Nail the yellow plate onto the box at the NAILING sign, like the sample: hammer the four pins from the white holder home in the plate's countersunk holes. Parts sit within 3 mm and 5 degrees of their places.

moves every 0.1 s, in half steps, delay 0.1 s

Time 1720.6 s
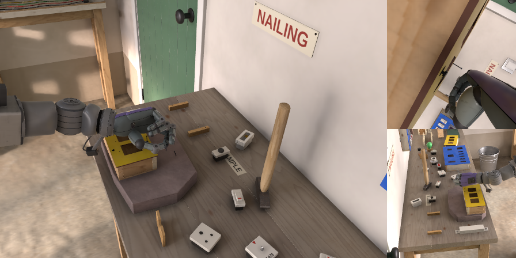C538 R489620382578522442560501580000t518542602i521552602m505558614r492530573l483531565e415598374

Rm499502503
hold
Rm500502503
Rm500503503
Rm500503503
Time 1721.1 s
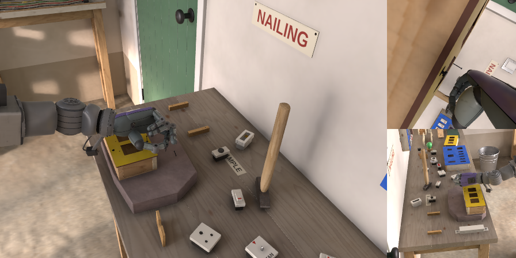C538 R489620382578522442560501580000t518542602i521552602m504561617r492530573l483531565e415598374

Rm500503503
Rm500503503
hold
hold
Rm500503502
hold
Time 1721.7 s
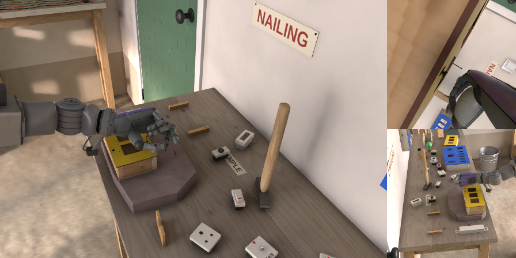C538 R489620382578522442560501580001t518543602i521552602m504565622r492530573l483531565e415598374

Rm500502501
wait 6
Rm499494501
Rm500487495
Rm500487495
Rm501487494
Rm501488493
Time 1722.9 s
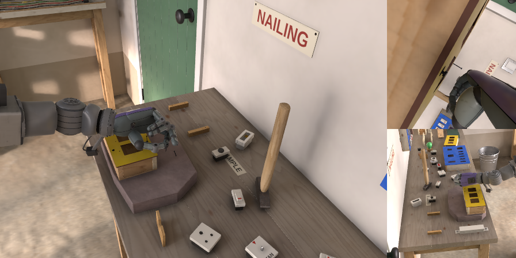C538 R489620382578522442560501580000t518543602i521552602m504557620r492530573l483531565e415598374

Rm501489493
Rm501490493
hold
hold
Rl501497501
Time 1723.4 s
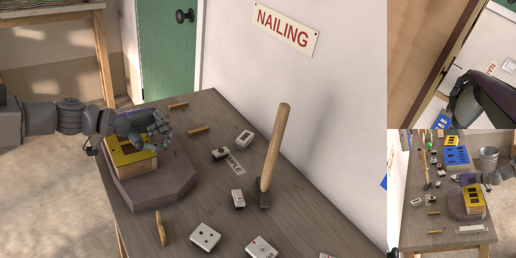C538 R489620382578522442560501580000t518543602i521552602m505541611r492530573l483531565e415598374

hold
hold
hold
hold
hold
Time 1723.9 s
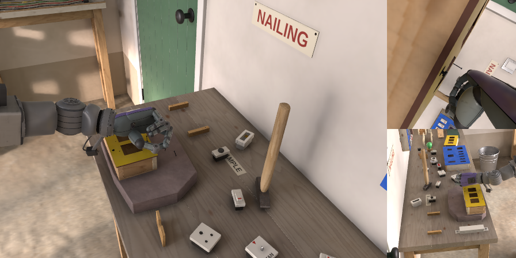C538 R489620382578522442560501580000t517542602i521551602m505540610r492530573l483528566e415598374

hold
hold
hold
hold
hold
hold
hold
hold
Rm500501501
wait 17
R487494494502502497500
R473490490504506491500
R451484487507512483500
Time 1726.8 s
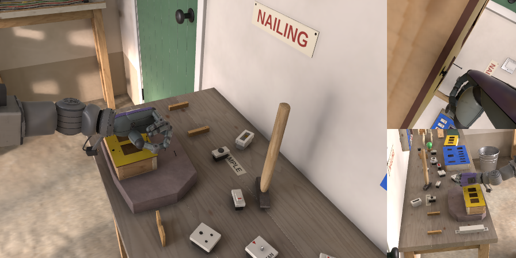C538 R489620381578522441560501580000t517542602i521551602m505541611r492530573l483528566e414598374

R436480489510514478500
R421482500510514478500
R416486514508512481500
R414492529505510484500
R415498542503508488500
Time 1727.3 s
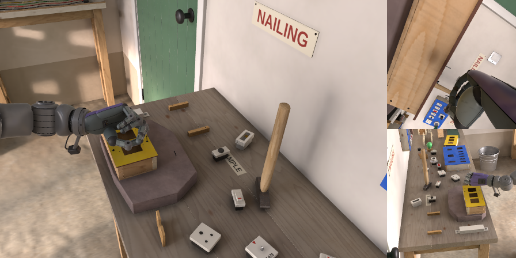C538 R473616381575514435566485573000t517542602i521551602m505541611r492530573l483528566e399601377

R421500551503506492500
R432502553502506494500
R448504554
R459506555
R469506554
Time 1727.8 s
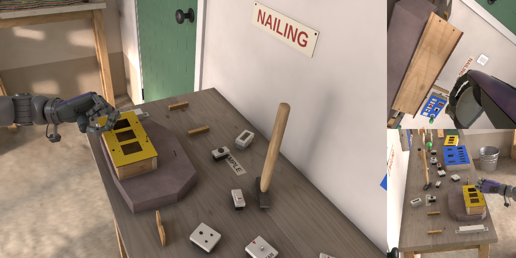C538 R455616393573510432568478570000t517542602i521551602m505541611r492530573l483528566e385604388

R473506552
R480506542
R484504532
R491500518
hold
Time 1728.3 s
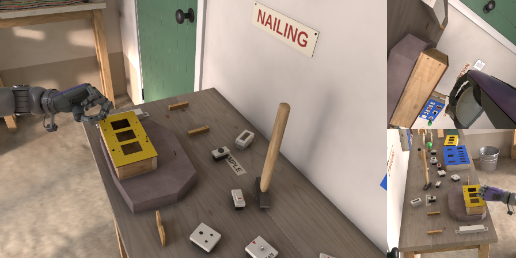C538 R448618405572510432569478569000t517542602i521551602m505541611r492530573l483528566e380606399

hold
hold
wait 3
R501508498502500501500
R501518498
R501522498
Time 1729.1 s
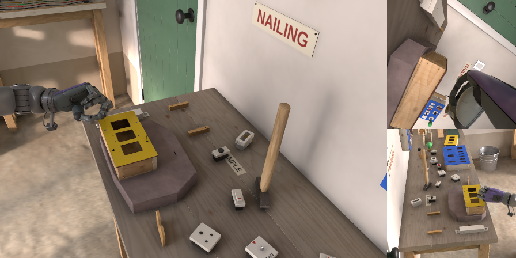C538 R448619406572511432569478569000t517542602i521551602m505541611r492530573l483528566e380606400

R499520497
R499512497502500501500
hold
hold
hold
hold
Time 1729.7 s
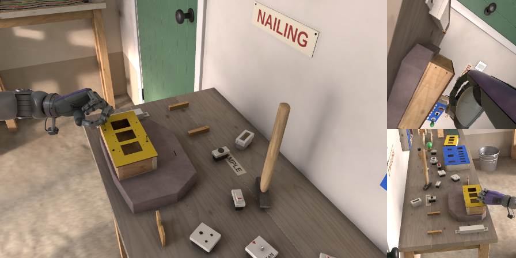C538 R448622406572512432569478569000t517542602i521551602m505541611r492530573l483528566e380609400

hold
hold
hold
R499498497
hold
hold
R499500497
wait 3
R499522497
R499542497
R501536498
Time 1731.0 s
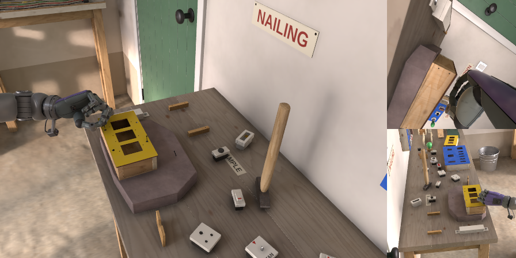C538 R448625406572511432569478569000t517542602i521551602m505541611r492530573l483528566e380610400

hold
R501496498m500499499
R501488498m500498499
R501488498
hold
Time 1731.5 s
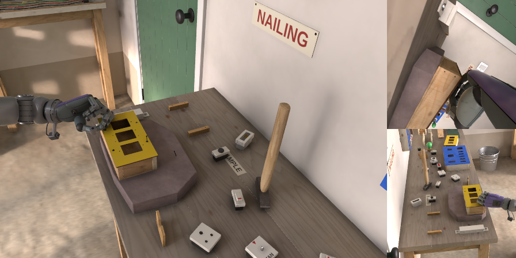C538 R448627406572512432569478569000t517542602i521552602m505541611r492530573l483528566e380613400

Rt501501500
hold
hold
R499484497
R501472496
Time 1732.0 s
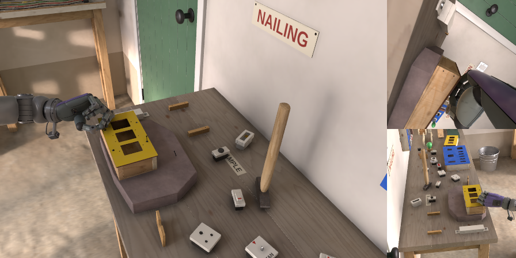C538 R448626406572512432569478569000t517542602i521552602m505540611r492530573l483528566e380612400

R505458484
R515454469
R527460444
R537474426
R550484420502498504500
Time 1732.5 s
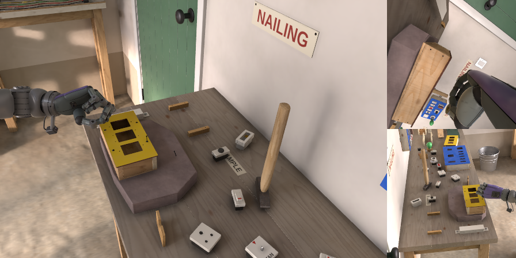C538 R451617398572512432569479569000t517542602i521552603m505540611r492530573l483528566e382604395

R562488428505496511500
R574492439508494520500m500502501
R581496450511492527500m500503501
R579498463514492530500m500504502
R573498476515490532500m499504502
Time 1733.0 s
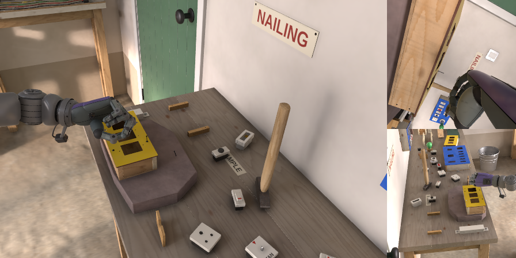C538 R468616383572526436569484571000t517542602i521553603m505541611r492530573l483528566e394597379

R562498486516490534500m500504502
R555496493517490535500m500502502
R548496496517490535500
R547496497517490535500
R544498498517490535500
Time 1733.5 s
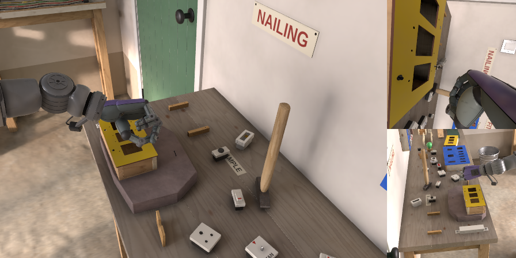C538 R483617381564555447566495575000t517542602i521553603m505542611r492530573l483528566e411584372

R539500499517492535500
R530506498520494535500
R523510498523496534500
R514516497523500534500
R511516498523502534500
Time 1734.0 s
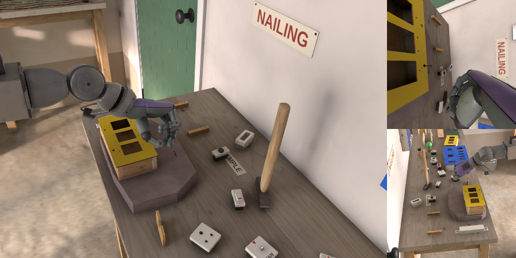C538 R490619381547579461563501578000t517542602i521553603m505542612r492530573l483528566e428575366

R508518498523502534500
R509520497523502534500
R509520497523502534500
R509518497521504533500
R508518496521504533500
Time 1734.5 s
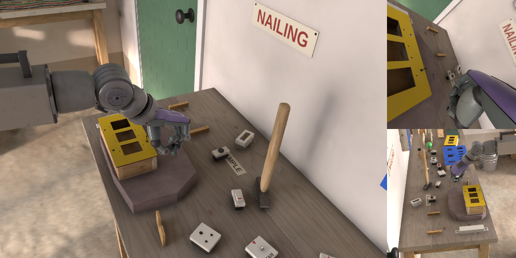C538 R492625381521595477564505577000t517542602i521553603m505542612r492530573l483528566e442573361

R509520497521502533500
R511524495523502534500
R509526497522502531500
R506532494516502523500
R502534497510502514500
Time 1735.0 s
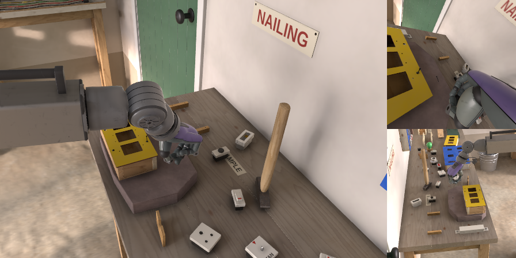C538 R493631382493600495563508577000t517542602i521553603m505542612r492530573l483528566e457576354

R501536498
R498532499
R498528499
R498522499
R500514500
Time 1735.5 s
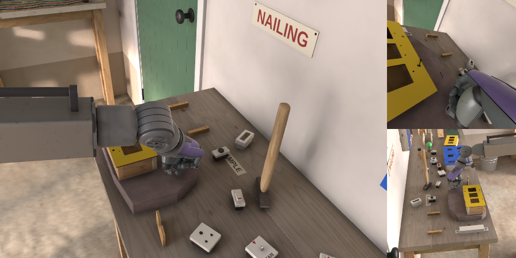C538 R493639381489599498563509577000t517542602i521553603m505542612r492530573l483528566e460583352

hold
R498498499
hold
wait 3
Rm500491492
Rm500491491
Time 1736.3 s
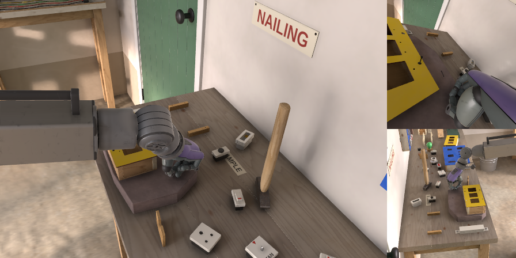C538 R493641381489599498564509577000t517542602i521553603m505542611r492530573l483528566e460585352

Rm500493493
Rm500495495
hold
hold
hold
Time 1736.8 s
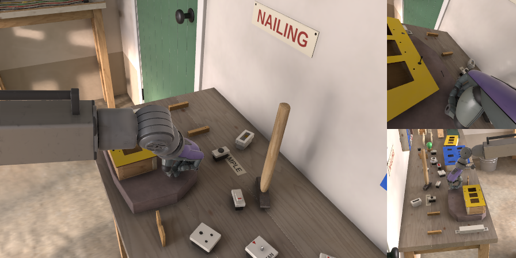C538 R493641381489599498564509577000t518541603i521551601m505534605r492530573l483528566e460585352

hold
hold
hold
R499502497
R499506497
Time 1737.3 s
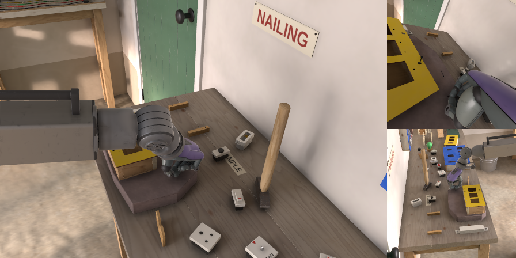C538 R493641381489599498564509577000t518541603i521551601m505534604r492530573l483528566e460585352

R498508499
R498506499
hold
hold
hold
Rt500498501i499506502m501502483r500501503l500503503
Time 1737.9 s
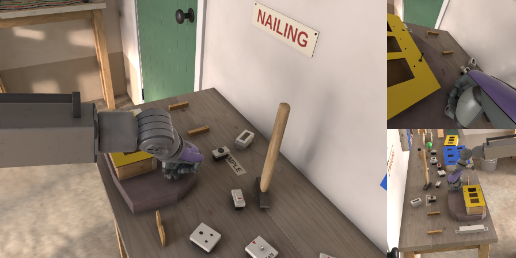C538 R493642381489599498564509577000t518541603i521551601m505534604r492530573l483528566e460587352

Rt500495501i499509503m501499481
Rm501502486
Ri498504501r499501502
Rm500502499l500501502
hold
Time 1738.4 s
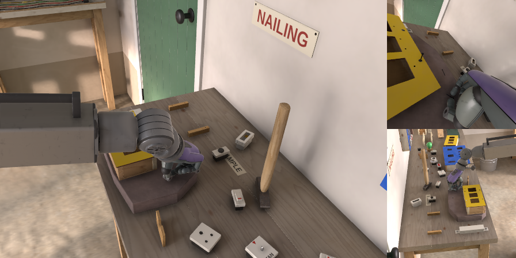C538 R493642381489599498564509577000t518536604i519560604m506536587r491531577l482531568e460587352

hold
Rl500501501
Rl500501501
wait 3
R498496499
R498492499
hold
hold
